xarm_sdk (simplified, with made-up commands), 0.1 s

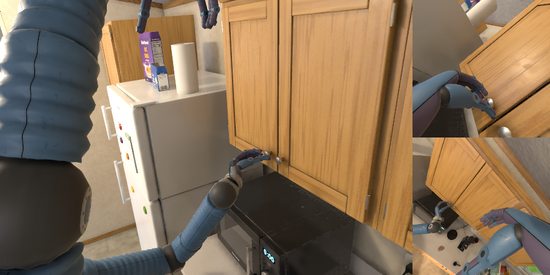R 438 44 1970, 0 0 -100, 100 0 0, 116, tips 15 -27 139, 23 111 142, 6 111 142, -11 111 137. L 796 255 1501, 99 -9 14, -9 -100 0, 35, tips 15 -17 144, 23 -68 142, 6 -68 142, -10 -69 137. Camera 224 -522 1964, 39 85 -36, 89 -44 -9
right.set_servo_cartesian([437.8, 43.8, 1969.5, -179.9, 0.1, 90.0])
right.set_gripper_position(850)
right.move_thumb(15.0, -27.0, 138.7)
right.move_index(23.0, 110.7, 142.2)
right.move_middle(6.1, 110.9, 142.1)
right.move_ring(-10.6, 111.5, 137.5)
left.set_servo_cartesian([796.2, 255.0, 1501.1, 0.7, -82.2, 174.4])
left.set_gripper_position(259)
left.move_thumb(14.8, -17.4, 144.4)
left.move_index(22.7, -67.8, 142.0)
left.move_middle(5.8, -67.7, 141.9)
left.move_ring(-10.3, -68.8, 137.5)

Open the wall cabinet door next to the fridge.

right.set_servo_cartesian([437.7, 43.5, 1969.8, -180.0, 0.0, 90.0])
left.set_servo_cartesian([817.4, 253.0, 1502.9, 0.7, -82.1, 174.3])
left.set_gripper_position(198)
left.move_thumb(14.8, -22.4, 144.4)
left.move_index(22.7, -64.2, 142.0)
left.move_middle(5.8, -62.7, 141.9)
left.move_ring(-10.3, -63.8, 137.5)
